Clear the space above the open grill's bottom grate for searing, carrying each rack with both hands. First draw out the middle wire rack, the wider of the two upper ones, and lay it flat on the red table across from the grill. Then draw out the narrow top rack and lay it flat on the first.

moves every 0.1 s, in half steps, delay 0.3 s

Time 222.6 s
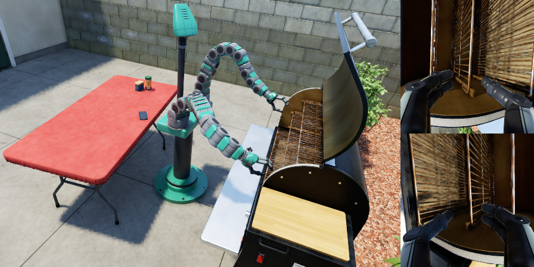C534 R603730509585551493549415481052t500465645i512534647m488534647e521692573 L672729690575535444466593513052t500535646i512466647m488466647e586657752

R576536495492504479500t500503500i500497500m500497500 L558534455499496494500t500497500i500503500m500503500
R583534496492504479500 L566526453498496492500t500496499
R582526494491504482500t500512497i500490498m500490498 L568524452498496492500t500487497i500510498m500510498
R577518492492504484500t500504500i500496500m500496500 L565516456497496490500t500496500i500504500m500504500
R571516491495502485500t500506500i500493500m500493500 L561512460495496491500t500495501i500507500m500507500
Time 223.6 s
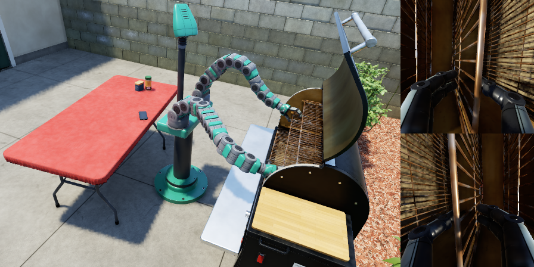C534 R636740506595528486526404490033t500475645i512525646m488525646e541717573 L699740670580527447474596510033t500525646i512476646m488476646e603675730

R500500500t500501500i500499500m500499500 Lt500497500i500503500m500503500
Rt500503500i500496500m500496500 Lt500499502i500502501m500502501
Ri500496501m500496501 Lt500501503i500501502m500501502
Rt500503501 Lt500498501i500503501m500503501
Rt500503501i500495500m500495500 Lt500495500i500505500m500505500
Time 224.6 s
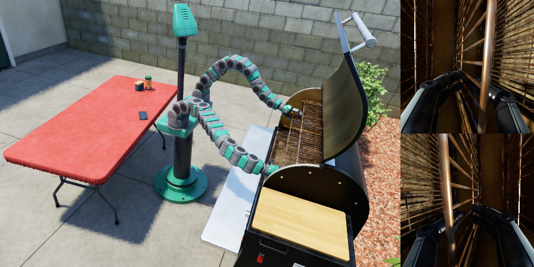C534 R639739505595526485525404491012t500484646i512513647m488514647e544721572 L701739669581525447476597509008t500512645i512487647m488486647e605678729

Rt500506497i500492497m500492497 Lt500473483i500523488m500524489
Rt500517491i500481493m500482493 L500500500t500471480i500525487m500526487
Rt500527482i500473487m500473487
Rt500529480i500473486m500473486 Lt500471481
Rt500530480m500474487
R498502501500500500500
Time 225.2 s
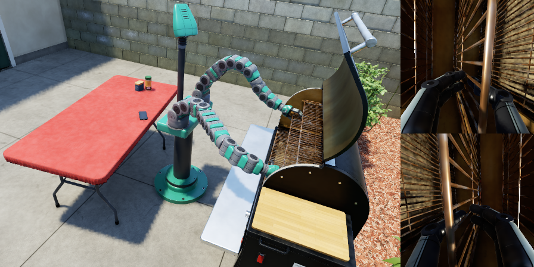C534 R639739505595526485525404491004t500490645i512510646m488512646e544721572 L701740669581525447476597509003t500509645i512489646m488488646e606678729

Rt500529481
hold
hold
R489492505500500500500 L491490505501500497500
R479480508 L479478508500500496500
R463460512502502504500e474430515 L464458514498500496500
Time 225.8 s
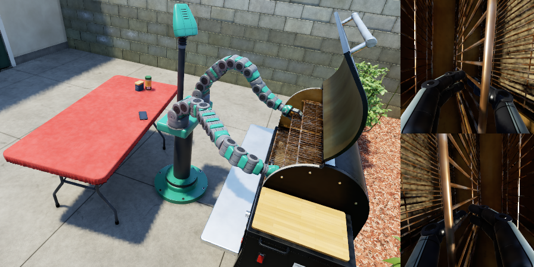C534 R639739505596525485524403491003t500491645i512510646m488511646e544721572 L701740669581525447476597509003t500509645i512489646m488488646e606678729

R454446515502502508500e462404517 L455446516
R443436520504502512500 L447434520500502500500t500470480m500522489
R441438521504500512500 L446434521
R438436523502500508500 L440432524
R433438523500502504500 L436438524499502498500
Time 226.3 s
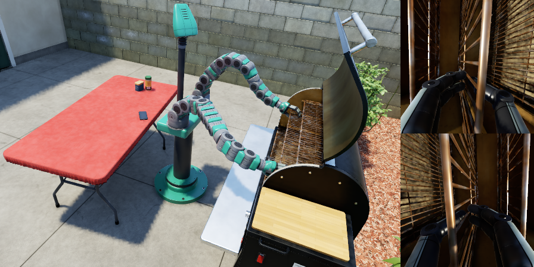C534 R633733508595527484526404490003t500490645i512509646m488510646e540709576 L695733672581523446478597508002t500510645i512491646m488490646e599672731

R431440524500502500500 L436436524
R431440524499502498500 L438436523499502498500
R436438524497502495500 L438432523499502498500
R439432522496502493500 L441430521
R441434521496502493500 L443428520498502496500t500472482i500525486
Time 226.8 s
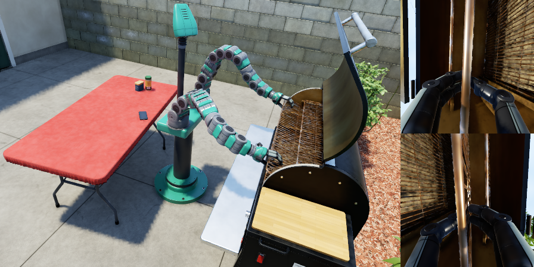C534 R617718514593532484530405488002t500491644i512510647m488510647e524686581 L679718678580522445479597508002t500509644i512490646m488490646e583658738

R443430520496502493500t500527483i500472485 L446428521
R446432521495502491500 L447426520498502496500
R445430519495502489500 L447426520t500473484i500527485m500523488
R437440521495504496500t500525485i500470483m500474485 L438436523499504503500
R428448526499504503500 L429448527501504506500
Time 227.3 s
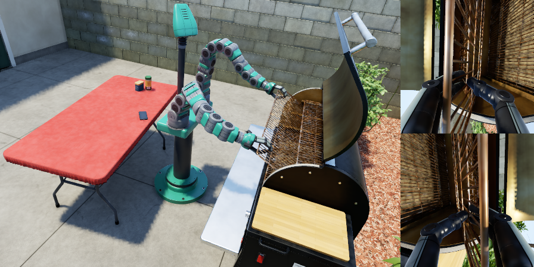C534 R601701520595526481525404490001t500493643i512511648m488511647e505673588 L663701684580521444480598508002t500508643i512488647m488490646e566646748

R420462527501504506500t500528484i500472484m500476487 L422462528500502504500
R416466529500502504500 L421470529500502504500t500471483m500520489
R414472530500502504500e427460537 L417468531500504504500
R413468531500502504500e429458541 L414468535498504505500
R409466533500502504500e429460545 L410466535498504505500
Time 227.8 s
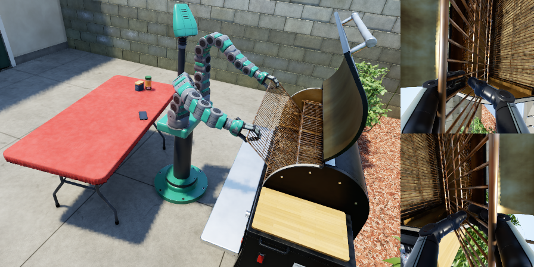C534 R584688526594527478526404490002t500490643i512510647m488509646e488660596 L646688690578527443474596510002t500510644i512489647m488491646e547636760

R405470530502504504500 L408470531498504505500
R395472520501506502500 L410474517496508502500
R392476503497506499500 L419482494496512500500
R391482484496508497500 L433486469495514498500
R391486470495512496500 L446490451493516499500
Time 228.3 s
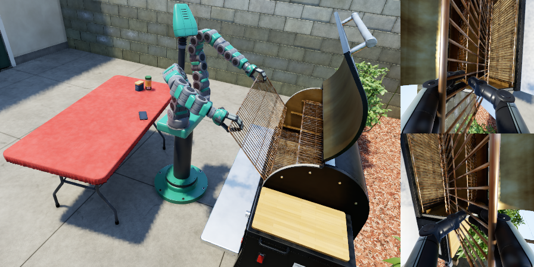C534 R561682535591536477534407487002t500490644i512509647m488509647e471649607 L623681699574535442466593513003t500510644i512489647m488491646e526632775

R391488466495514496500 L454494440493516499500i500527484m500519490
R391488466495514496500 L455496438492518497500
R392490465494514496500 L455502438492518497500
R392494465494516496500 L456506435487518497500
R393494467494516496500 L457512434488518499500
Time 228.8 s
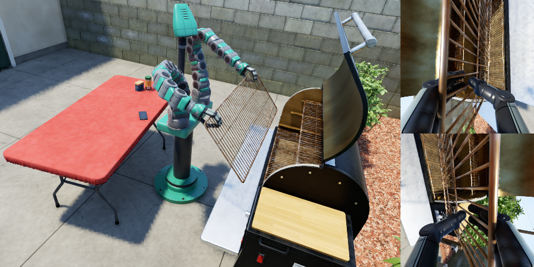C534 R533678532587538470535408484002t500490644i512509647m488509647e454647613 L606679691566536435465592516003t500510644i512489647m488491646e518631778

R392494468492516497500 L457514432488520499500
R390496469492516497500 L457514432488520499500
R392498472492516497500e453514508 L455516433488518499500
R390500473492516497500e454514510 L451518435491518500500i500528483m500518491
R389500476492516497500 L449518436489518501500
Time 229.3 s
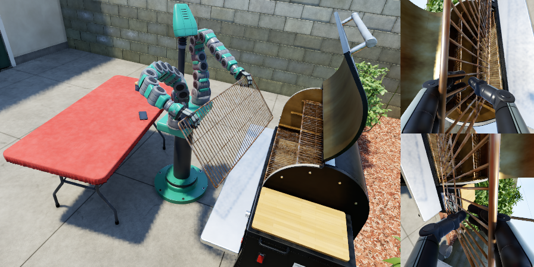C534 R504677523582539459534408482002t500490644i512509647m488509647e441649615 L594682673556534425467593518003t500510644i512489647m488492645e521632772

R391500479492516497500t500528484i500473483m500477487 L448518437489518501500
R390500482490516498500 L446522438489518501500
R388502483491516500500 L444526439489518501500
R391504484491514500500 L444528439489518501500
R390508486493516499500 L442526440487518502500
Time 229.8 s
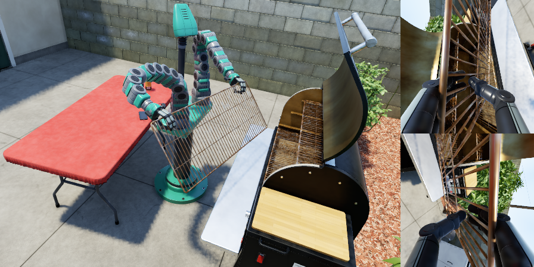C534 R475677517576539447534408481002t500490644i512509647m488509647e431652616 L582688656544533417467592519003t500511644i512489647m488492645e524634762

R389510489491516500500 L442528440488518504500
R390510491491516500500 L441532442490518503500i500528482m500517492
R391512493491516500500e463530503 L441532442489518501500
R390516495491516500500e463532503 L440536443487518502500
R392514499491516500500e467536501 L441540445488518504500e521530444
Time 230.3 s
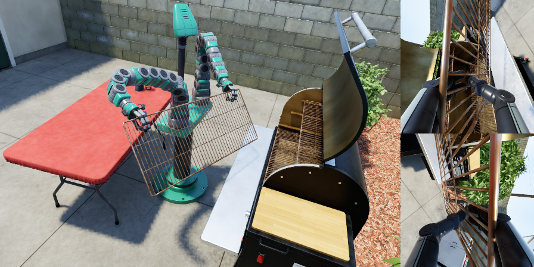C534 R445679514567539437534408479002t500489644i512509647m488509647e422658616 L566696639532531410467592521003t500511645i512489647m488492645e527638750

R411514501492514502500e474534498 L449532457490516503500e519528454
R433510500492510502500e480526501 L461520468492512502500m500516493
R464502500493506499500 L478510484492508502500
hold
hold
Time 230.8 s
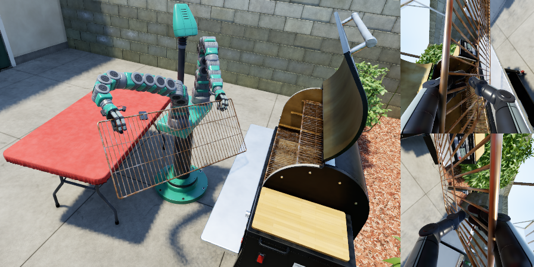C534 R417684513557539428534409477002t500489644i512509647m488509647e414666614 L551706625519529406468592522004t500511645i512489647m488492645e528644736

R502496499
hold
Li500529481m500515493
hold
R499494498492500497500 L501496502489502501500
R499494498489502497500
L500496500489502501500
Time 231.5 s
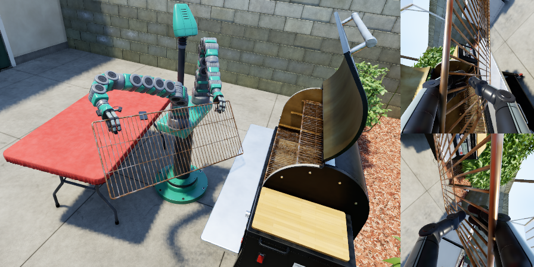C534 R413685513555539426534409477003t500489644i512509647m488509647e413668613 L548708622516530406467592523004t500511645i512489647m488492645e529645734

hold
Lm500514494
R485498501e488502504 L493500495491504500500
R462504499492506497500e476504506 L479510481489508501500
R432516499490510498500e468520498 L460522466490512503500
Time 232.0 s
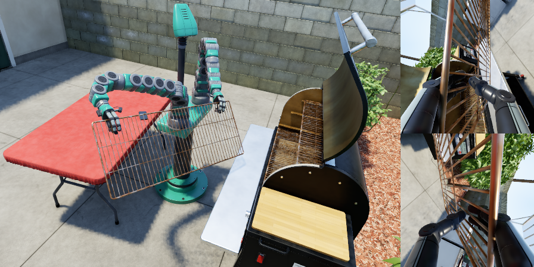C534 R413684513555538426533408478003t500489644i512509647m488509647e413668614 L548708622516528405467592522004t500512645i512489647m488492645e530645734

R409522497491512500500e462540483 L444532452490514503500
R397522505492514502500e457544486 L437534451490514503500
R396512521493516499500e454534506 L438528462490516503500
R399492540489516501500t500528485i500473483e453504535 L441516476488516504500
R402482550489516501500e452486551 L444506483487516502500
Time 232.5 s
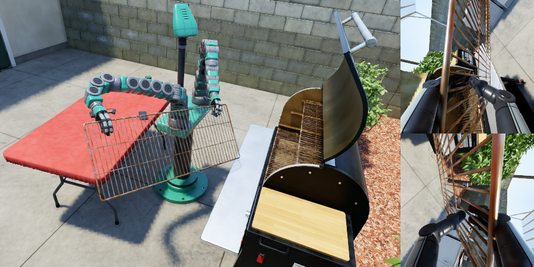C534 R401688512551537422533408478003t500489644i512509647m488509647e408672612 L540712616510527404467592522004t500512645i512489647m488492645e530649727

R406474557487516502500e457488551 L444506488486516503500
R407472561487516502500e463500546 L444506488485516505500i500530480m500512495
R408472562486516503500e464508543 L444508488485516505500
R409476564487516502500e464510543 L444506488486516503500
R412482565487516500500e461496556 L447506489486516503500
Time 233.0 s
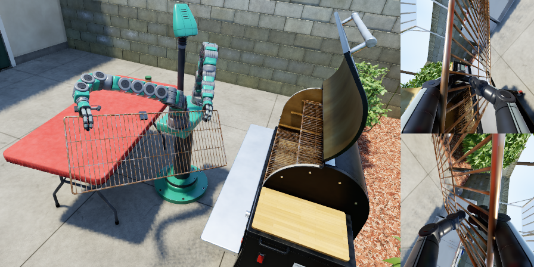C534 R375687522539536415532408476003t500489644i512508647m488509647e396675620 L524718608498524403469592523004t500512645i512489647m488493645e529654719

R414486569487516500500e461488565 L448506491486516503500
R414486573487516502500e466496560 L447504493486516503500
R415488575489516501500e467510550 L445504494486516503500
R416488578489516501500e468516548 L446502496487516505500
R419490579489516501500e469516549 L446502496488516504500
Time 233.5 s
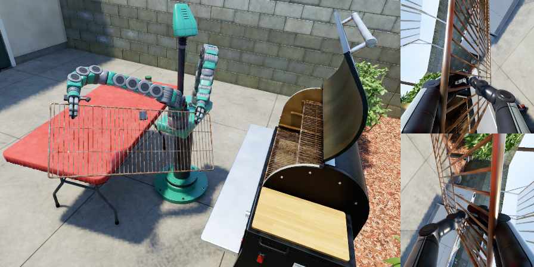C534 R351682539527531409531407478003t500488644i512508647m488509647e386674634 L509720605485519403470593522004t500512645i512489647m488493645e528659713

R422494580488516499500e470516551 L449502497487516502500
R425496583488516499500e471516553 L450502499487518502500
R427498586489516501500e472516555 L451502500487518502500
R430500587489516501500 L450502503488516504500
R433502588489514501500 L451502505488516504500t500468481i500530479m500511496
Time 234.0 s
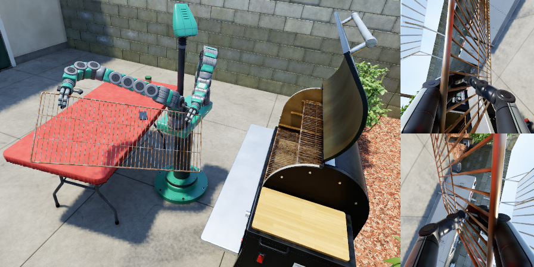C534 R330681560514527405528407477003t500488644i512508647m488509647e378677647 L495722604472515405472593522004t500512645i512489647m488493645e526663708

R433504588489514501500 L452502507487516502500
R434508590490514498500 L449502506487516502500
R435512589490516498500 L451504505488518504500
R438516590488516499500 L450504503487518502500
R441518591488516499500 L452506502487518502500
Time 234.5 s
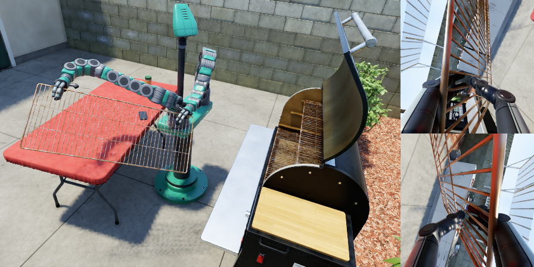C534 R312682583501524403525406477003t500488645i512508646m488509647e371681661 L480724605460512409476594523004t500512645i512489647m488493646e523666704

R442524593488516499500 L452508502487518502500
R443528590490516498500 L451510500487518502500e494524476
R444532589488516499500 L451508500487518502500i500531479m500510497e492522475
R447538590487516497500 L452506502487518500500e488522477
R451540588487514497500 L453506501485518501500
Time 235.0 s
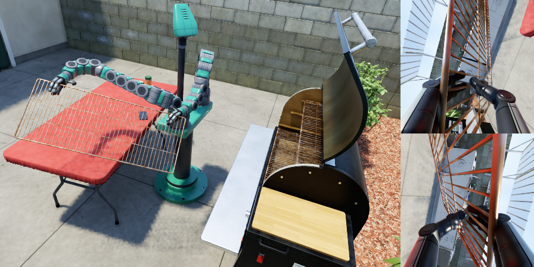C534 R296687607488520403519404478003t500488645i512508646m488509647e366687676 L466726605448509415481596522004t500512645i512489647m488493645e518669700

R453542584487514497500 L453506501485518501500
R455546579487514497500 L454510499487518500500
R455556575487516497500 L452514493487518500500
R451564572487516497500 L446520487487520502500
R450570566489516497500 L442532483489520501500
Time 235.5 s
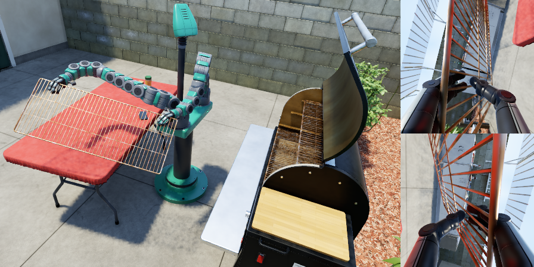C534 R282698630476516404513403480003t500488645i512508646m488509647e361696691 L453729606437507423488597519005t500513645i512489647m488493646e513673695

R452576560490516498500 L441542481489520501500i500531478m500508496
R455584552491516500500m500476486 L442550478490518503500
R458588546491516500500 L444554479490518503500
R460592536490514498500 L450556481492516502500
R461596520492512497500 L456550475492514502500m500507498
